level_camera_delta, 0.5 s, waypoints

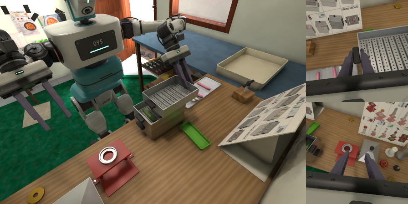R -290 330 288, 51 74 -43, -64 0 -77, 52. L 150 423 570, 40 76 -51, -79 1 -61, 23. Base. Camera 600, -2 68 73, 100 3 0

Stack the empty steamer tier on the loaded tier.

R500499500 L453508495500501501477 B500500500
